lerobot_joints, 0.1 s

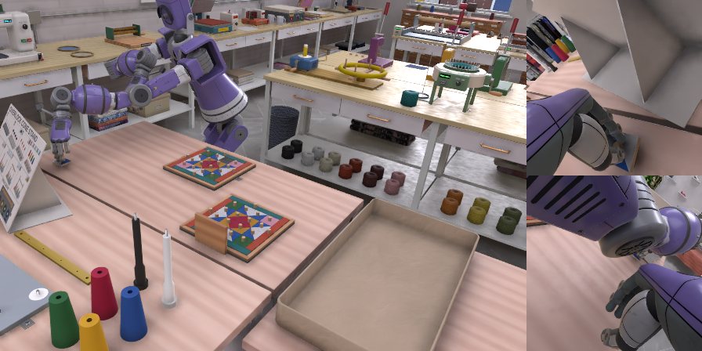R joints 97 5 -77 125 43 -97 64, 339 149 121, 0 0 -100, 73 68 0, 23, tips 15 28 124, 24 66 126, 6 66 126, -10 41 65. L joints 92 13 -14 37 -18 -90 74, 678 381 41, 0 0 -100, -18 -98 0, 5, tips 15 -35 124, 24 -54 126, 7 -57 125, -10 -40 65. Torso joints 403. Base. Camera 691 2011 777, -42 -78 -46, -90 44 7
{"right_j1.pos": 97.0, "right_j2.pos": 4.7, "right_j3.pos": -76.6, "right_j4.pos": 125.4, "right_j5.pos": 42.8, "right_j6.pos": -97.1, "right_j7.pos": 64.1, "right_grip.pos": 24, "right_thumb_x.pos": 14.6, "right_thumb_y.pos": 27.7, "right_thumb_z.pos": 124.0, "right_index_x.pos": 23.6, "right_index_y.pos": 66.2, "right_index_z.pos": 125.8, "right_middle_x.pos": 6.4, "right_middle_y.pos": 65.5, "right_middle_z.pos": 125.6, "right_ring_x.pos": -10.4, "right_ring_y.pos": 40.5, "right_ring_z.pos": 65.4, "left_j1.pos": 91.8, "left_j2.pos": 13.4, "left_j3.pos": -13.6, "left_j4.pos": 37.5, "left_j5.pos": -17.5, "left_j6.pos": -90.0, "left_j7.pos": 73.6, "left_grip.pos": 5, "left_thumb_x.pos": 14.6, "left_thumb_y.pos": -35.3, "left_thumb_z.pos": 124.2, "left_index_x.pos": 24.2, "left_index_y.pos": -53.9, "left_index_z.pos": 125.7, "left_middle_x.pos": 6.8, "left_middle_y.pos": -56.5, "left_middle_z.pos": 125.1, "left_ring_x.pos": -9.8, "left_ring_y.pos": -40.3, "left_ring_z.pos": 64.8, "t1.pos": 403.3, "forward.pos": 0.0, "left.pos": 0.0, "turn_left.pos": 0.0}

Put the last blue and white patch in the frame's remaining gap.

{"right_j1.pos": 97.1, "right_j2.pos": 4.6, "right_j3.pos": -76.7, "right_j4.pos": 125.3, "right_j5.pos": 42.8, "right_j6.pos": -97.2, "right_j7.pos": 64.1, "right_grip.pos": 24, "right_thumb_x.pos": 14.5, "right_thumb_y.pos": 27.7, "right_thumb_z.pos": 123.9, "right_index_x.pos": 24.1, "right_index_y.pos": 66.4, "right_index_z.pos": 125.8, "right_middle_x.pos": 6.4, "right_middle_y.pos": 65.5, "right_middle_z.pos": 125.2, "right_ring_x.pos": -10.4, "right_ring_y.pos": 40.5, "right_ring_z.pos": 65.5, "left_j1.pos": 86.9, "left_j2.pos": 16.3, "left_j3.pos": -12.5, "left_j4.pos": 51.6, "left_j5.pos": -15.9, "left_j6.pos": -96.7, "left_j7.pos": 68.0, "left_grip.pos": 2, "left_thumb_x.pos": 14.7, "left_thumb_y.pos": -36.7, "left_thumb_z.pos": 124.4, "left_index_x.pos": 23.5, "left_index_y.pos": -52.0, "left_index_z.pos": 125.5, "left_middle_x.pos": 6.7, "left_middle_y.pos": -55.6, "left_middle_z.pos": 124.7, "left_ring_x.pos": -9.8, "left_ring_y.pos": -40.3, "left_ring_z.pos": 64.7, "t1.pos": 403.3, "forward.pos": -0.1, "left.pos": 0.2, "turn_left.pos": 0.0}
